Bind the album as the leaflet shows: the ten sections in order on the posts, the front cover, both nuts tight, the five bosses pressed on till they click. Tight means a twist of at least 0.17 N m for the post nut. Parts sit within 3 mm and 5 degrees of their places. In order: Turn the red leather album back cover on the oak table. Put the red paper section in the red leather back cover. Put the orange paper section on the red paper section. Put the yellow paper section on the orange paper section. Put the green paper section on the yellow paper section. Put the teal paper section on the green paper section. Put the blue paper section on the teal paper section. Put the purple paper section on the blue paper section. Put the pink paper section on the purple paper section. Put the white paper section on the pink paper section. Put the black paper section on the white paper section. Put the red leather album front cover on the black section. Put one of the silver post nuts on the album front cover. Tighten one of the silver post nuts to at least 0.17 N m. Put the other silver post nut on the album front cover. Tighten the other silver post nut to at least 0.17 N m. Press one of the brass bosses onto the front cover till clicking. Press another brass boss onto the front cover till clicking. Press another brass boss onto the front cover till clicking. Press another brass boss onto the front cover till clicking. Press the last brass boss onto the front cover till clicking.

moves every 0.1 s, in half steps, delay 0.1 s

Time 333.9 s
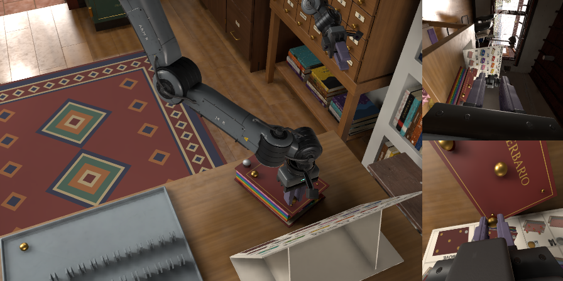C547 R550747420500600500593500538020e475671456 L600713524508508401491401491029e575642633

hold
R500506500
R500510500
R500510500
R500512500
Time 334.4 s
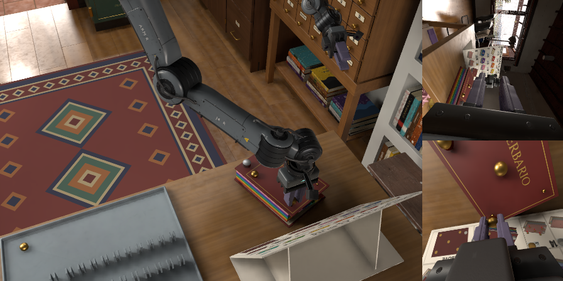C547 R550748420500600500593500538020e475670456 L600713524508508401491401491029e575642633

R500512500
R500510500
R500512500
R500512500
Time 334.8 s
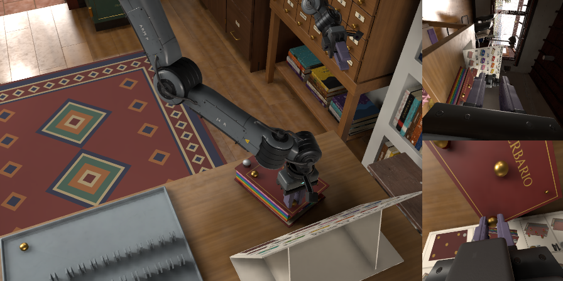C547 R550751420500600500593500538020e475670455 L600713524508508401491401491029e575642633

R500510500
R500508500
R500508500
R500510500
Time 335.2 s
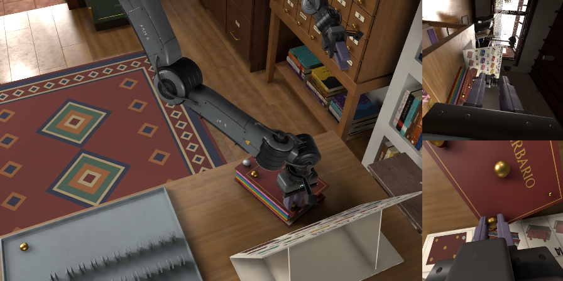C547 R550753420500600500593500538020e475670454 L600713524508508401491401491029e575642633

R500510500
R500510500
hold
hold
R500506500500500500514
R500502500
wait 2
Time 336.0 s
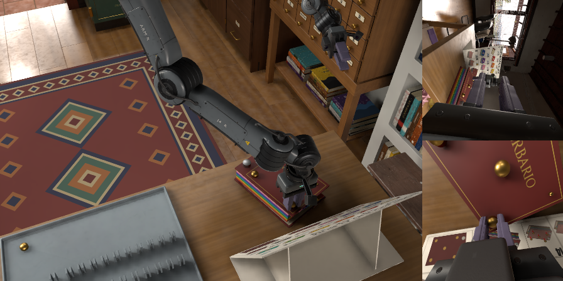C547 R550753420500600500593500538020e475669454 L600713524508508401491401491029e575643633

hold
R500496500
R498488499
R492482500500502500500
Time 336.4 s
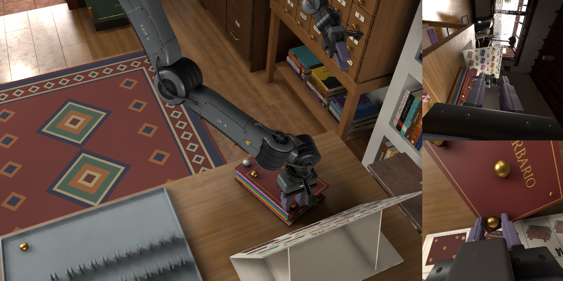C547 R550753420500600500593500538034e475669454 L600713524508508401491401491029e575642633

R471474498500508500500
R445472495500516500500
R422478490500522500500
R406484488500526500500e439534556
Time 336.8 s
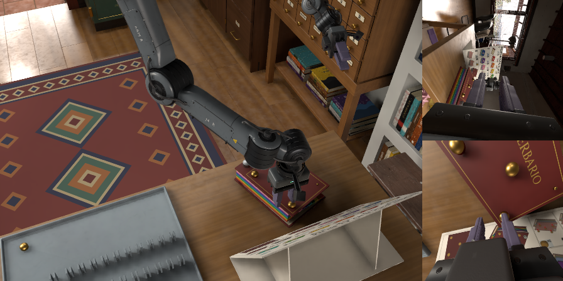C547 R539746419500600500596500528034e466675460 L600713524508508401491401491029e575642633

R390490486500530500500
R377498486502532501500
R373502485499534502500
R373502485499534502500
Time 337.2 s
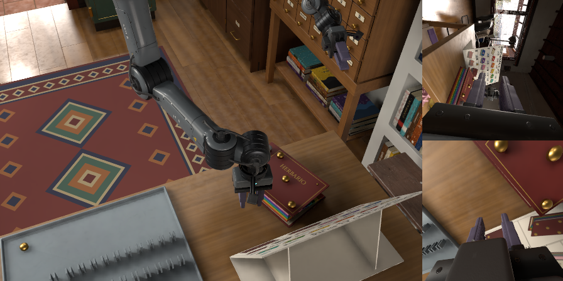C547 R513745415501600500600499504034e453681474 L600713524508508401491401491029e575642633

R373500485500534500500
R373500485500534500500
R373500485501534502500
R374502483501534502500
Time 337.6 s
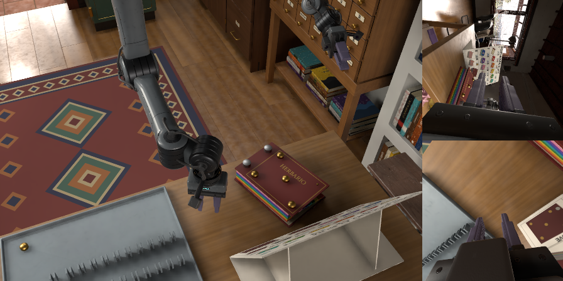C547 R489745413501600500598499481034e447682483 L600713524508508401491401491029e575642633

R376500484499534502500
R374500483499534502500
R376500484500534500500
R378500484500534500500
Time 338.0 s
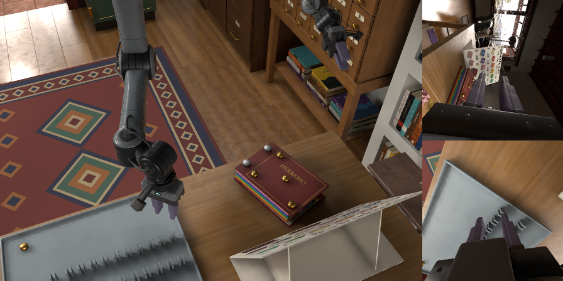C547 R461745409500600500590500456034e445682490 L600713524508508401491401491029e575642633

R376500484499534502500
R376500484499534502500
R374498483500534500500
R376498484500534500500
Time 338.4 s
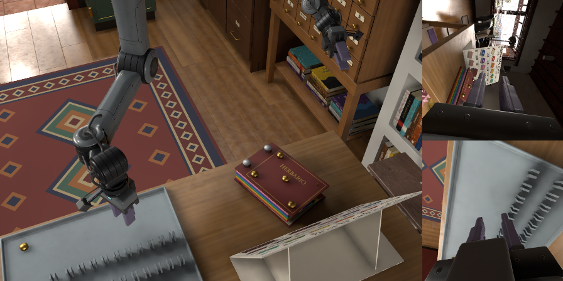C547 R430745405501600500573500432034e445682486 L600713524508508401491401491029e575642633

R376498482499534502500
R374500481499534502500
R374500483499534502500
R375500486499532502500
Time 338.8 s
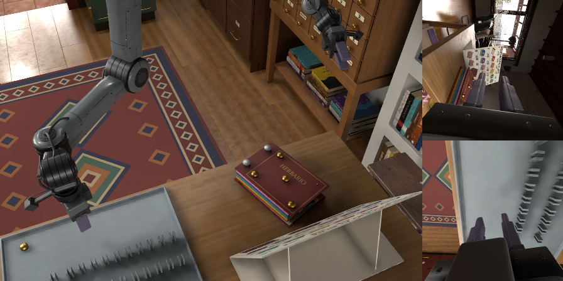C547 R406745402501600500556500417034e439682480 L600713524508508401491401491029e575642633

R385504487500530500500
R396512487500528500500e439484474
R414526488499524502500
R429538493499520502500
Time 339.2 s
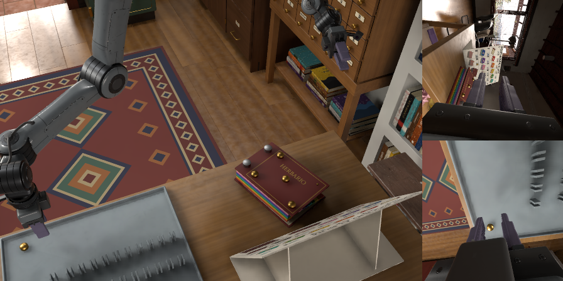C547 R381748399501600500536500407034e426678472 L600713524508508401491401491029e575642633

R438544493499518502500
R444542493499516502500
R456532494499512502500
R470522496499508502500
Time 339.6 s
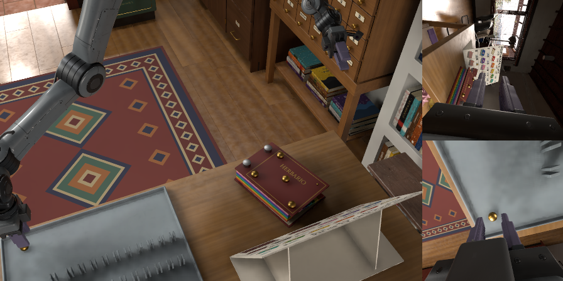C547 R367757397500600500523500403034e411672466 L600713524508508401491401491029e575642633

R486512498
R496504501
hold
hold
R502508501
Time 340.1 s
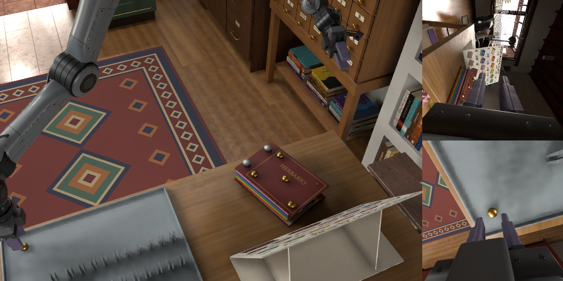C547 R365759397500600500521500402034e410671465 L600713524508508401491401491029e575642633

R501518502
R501528502
R502532501
R502526501
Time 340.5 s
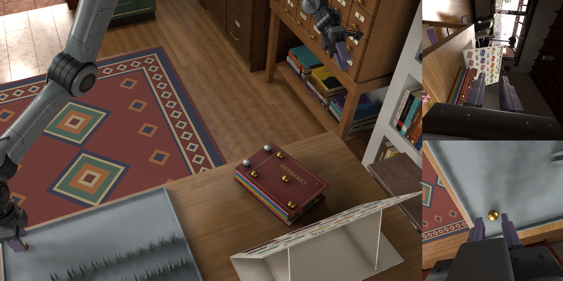C547 R365763398500600500521500402034e408670464 L600713524508508401491401491029e575642633

R500516500
R500508500
R500504500
hold
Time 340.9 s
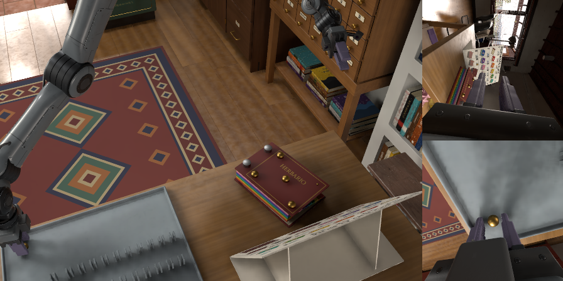C547 R365766398500600500521500402034e408669463 L600713524508508401491401491029e575642633

hold
R500500500500500500466
hold
hold
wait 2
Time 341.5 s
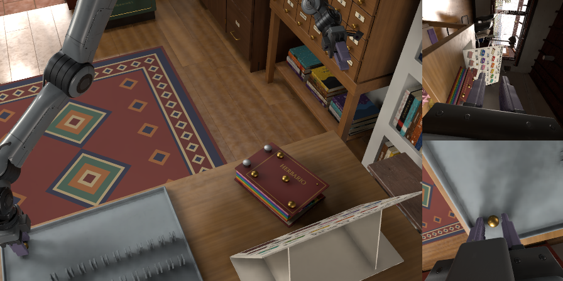C547 R365767398500600500521500402024e408669462 L600713524508508401491401491029e575642633

hold
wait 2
R500498500
R502488499
R506476500501498498500
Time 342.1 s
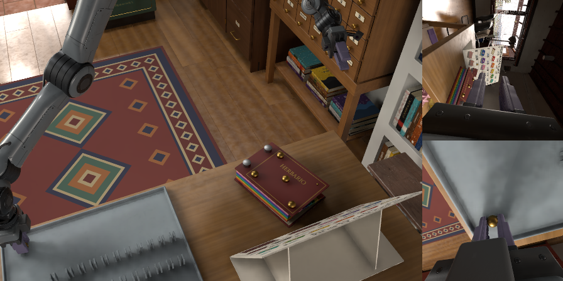C547 R365766398500600500521500402020e408669462 L600713524508508401491401491029e575642633

R520458503501494498500
R535444508500492500500
R551440512500488500500e556534537
R561440513500484500500e567532527
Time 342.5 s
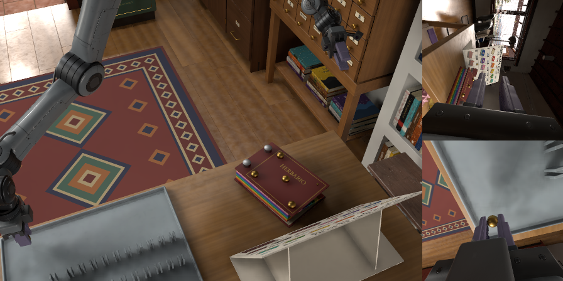C547 R371756399500600500526500403020e412673468 L600713524508508401491401491029e575642633

R573448514501480498500
R584460517502476499500
R602478520502472501500
R618492523500468500500
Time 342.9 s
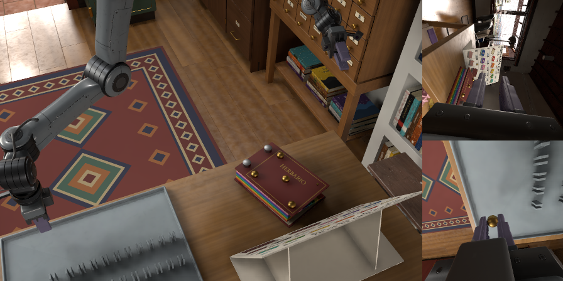C547 R391745403499600500544500410020e432680476 L600713524508508401491401491029e575642633

R626500525501466498500
R626502523501466498500
R626502523501466498500
R626502525502466499500
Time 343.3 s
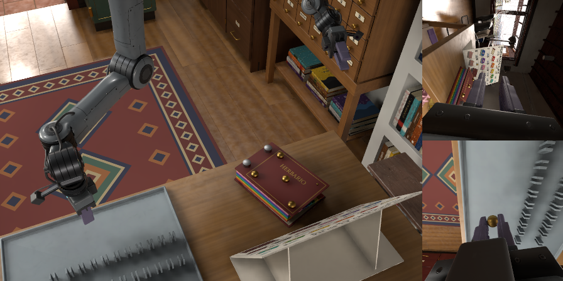C547 R415745407499600499563500422020e442682484 L600713524508508401491401491029e575642633

R626502525501466498500
R624500524500468500500
R624500524500468500500
R624502524501466498500
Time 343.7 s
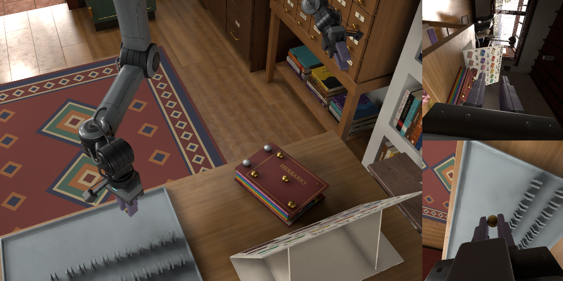C547 R442745413499600500580501440020e446682494 L600713524508508401491401491029e575642633

R624502524501466498500
R625500522501466498500
R625502522501466498500
R626502523501466498500
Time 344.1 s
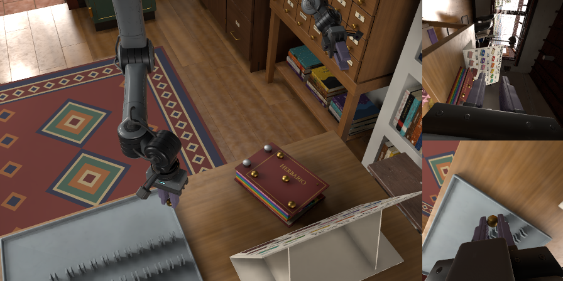C547 R470745418500600500593500463020e443682497 L600713524508508401491401491029e575642633

R624500524500468500500
R624500524500468500500
R625500522501466498500
R625500522501466498500
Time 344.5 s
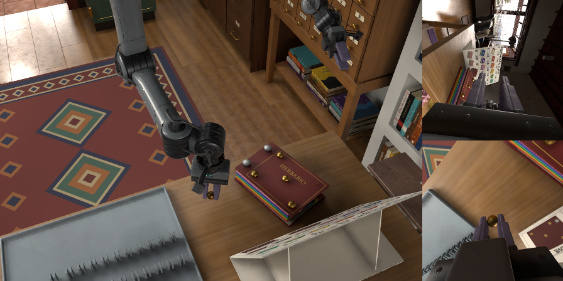C547 R497745424499600499599500488020e444682489 L600713524508508401491401491029e575642633

R624500524500468500500
R624500524500466500500
R624500524502466499500
R624500524502468499500
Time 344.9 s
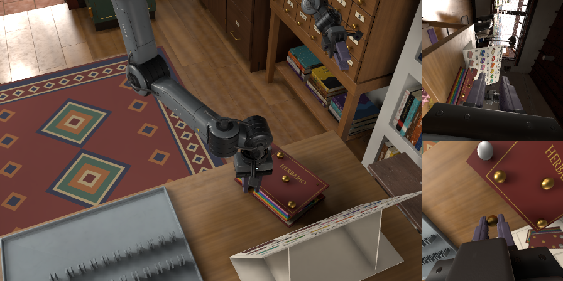C547 R525745429499600500599501514020e453681476 L600713524508508401491401491029e575642633

R620500523501468498500e572474450
R612500521498470499500e575468457
R600502520501474498500
R589502517501476498500
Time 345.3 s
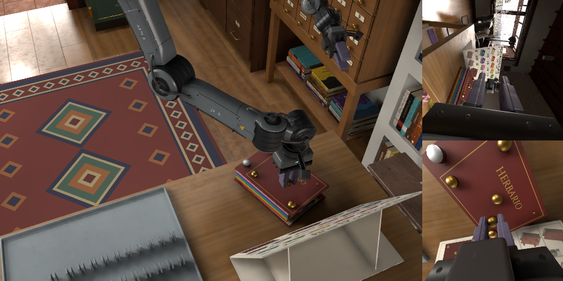C547 R550746434499600500593501536020e470675465 L600713524508508401491401491029e575642633

R577504515501478498500
R571504514501480498500
R556504509500486500500
R538500506500490500500
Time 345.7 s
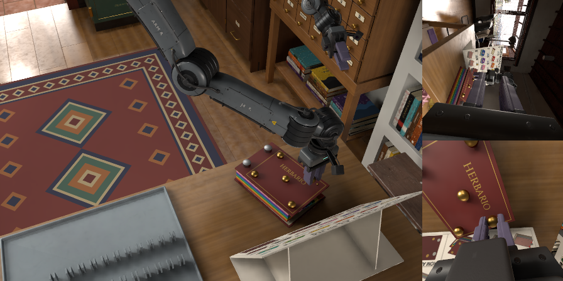C547 R568747437500600500586500551020e489664458 L600713524508508401491401491029e575642633

R517500505
hold
R500500500
hold
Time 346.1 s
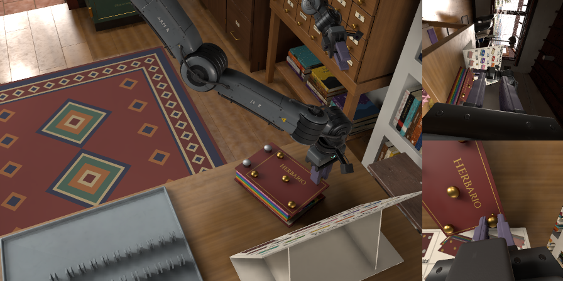C547 R570747438500600500585500553020e491662458 L600713524508508401491401491029e575642633

hold
R500502500
R500508500
R502510501
R502510501
R502510501
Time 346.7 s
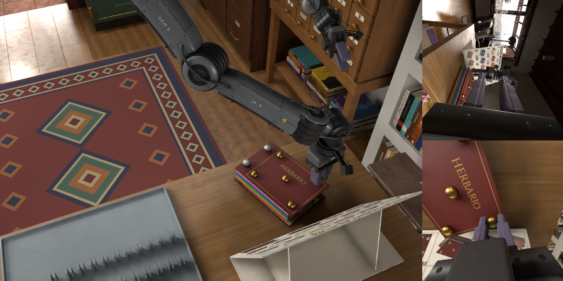C547 R571748438500600500585500553020e492662458 L600713524508508401491401491029e575642633

R500512500
R500512500
R500512500
R500510500
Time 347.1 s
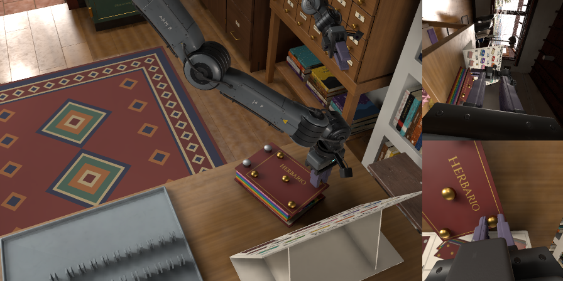C547 R571751438500600500585500553020e493661457 L600713524508508401491401491029e575642633

R500510500
R500510500
R500508500
R500510500
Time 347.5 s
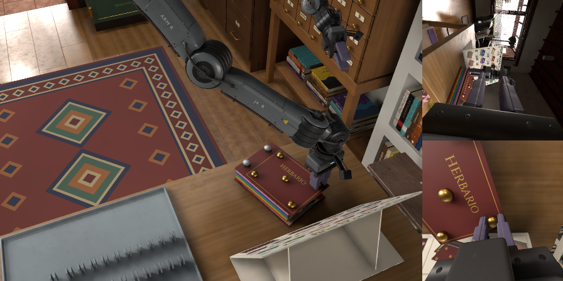C547 R571753438500600500585500553020e494660458 L600713524508508401491401491029e575642633

R500510500
hold
R500500500
hold
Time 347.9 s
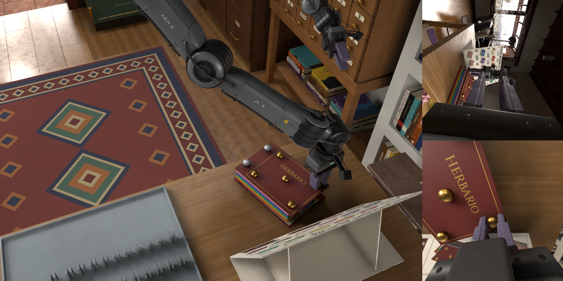C547 R571753438499600500585500553020e495659458 L600713524508508401491401491029e575642633

hold
R502500501
hold
hold
R502500501500500500519
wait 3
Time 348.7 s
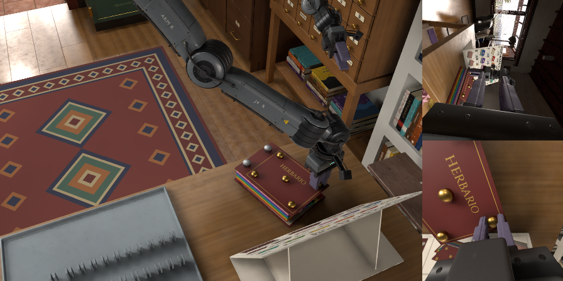C547 R571753438499600500585500553020e495659457 L600713524508508401491401491029e575642633

hold
hold
hold
hold
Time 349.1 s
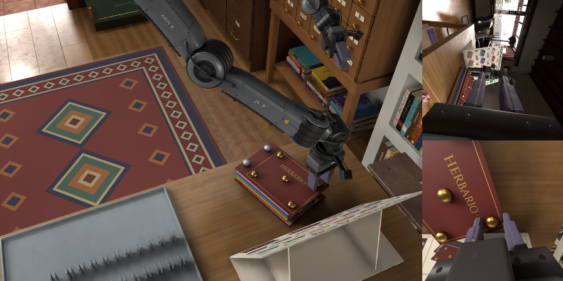C547 R571753438500600500585500553039e495659458 L600713524508508401491401491029e575642633

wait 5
Re486516515
Re481524524
Re478530535
Re475536545
R494500507500500500500
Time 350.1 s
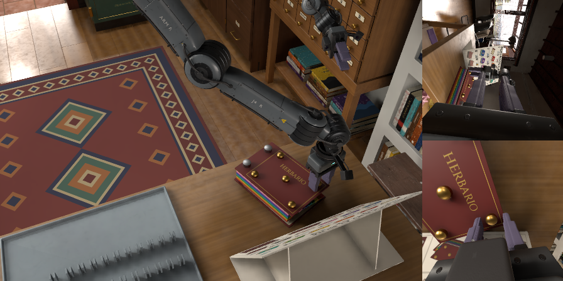C547 R571753438500600500585500553039e493662460 L600713523508508401491401491029e575642633

R501486496
R499478498
R497468503
R490458507e474522520
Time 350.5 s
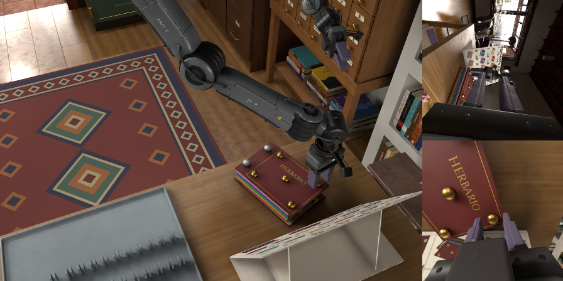C547 R570748438500600500585500553039e489666464 L600713524508508401491401491029e575642633

R474448511
R458444517
R448440521
R446438522
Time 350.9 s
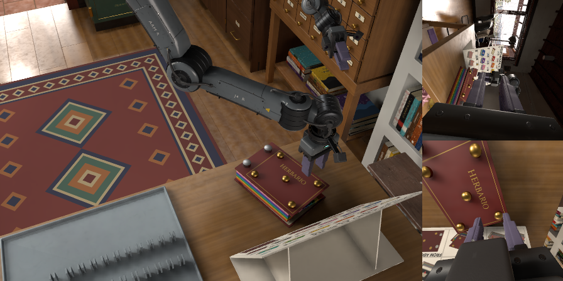C547 R564738441500600500585500553039e481672469 L600713524508508401491401491029e575642633

R447440525
R452448522
R464460517
R476476510
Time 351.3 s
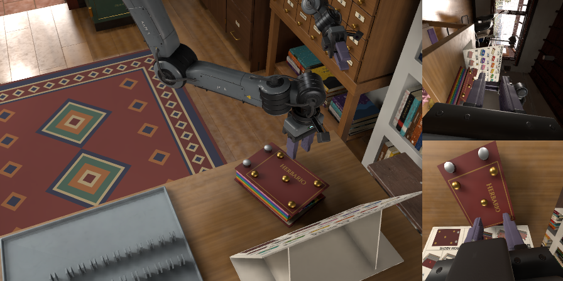C547 R552725446501600499585500553039e471678481 L600713524508508401491401491029e575642633

R491490504
hold
hold
hold
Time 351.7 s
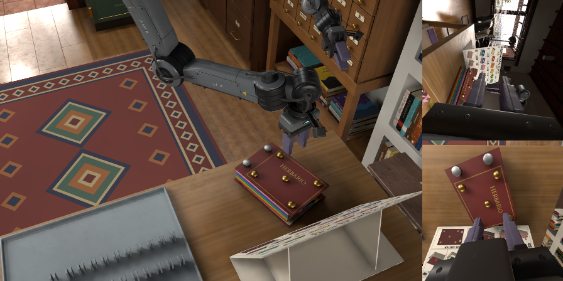C547 R551723446500600500585500553039e471678483 L600713524508508401491401491029e575642633

hold
hold
hold
hold
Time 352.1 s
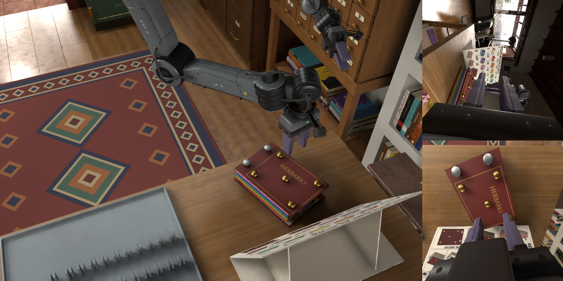C547 R551723446500600500585500553039e471678483 L600713524508508401491401491029e575642633

hold
hold
hold
hold
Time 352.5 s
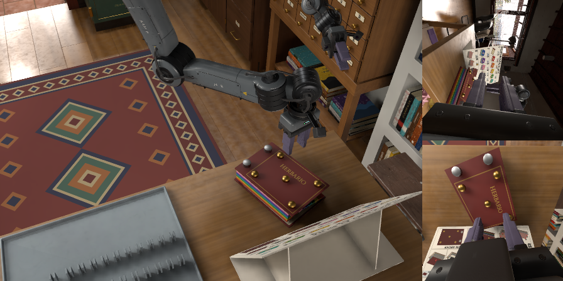C547 R551723446500600500585500553039e471678483 L600713524508508401491401491029e575642633

done
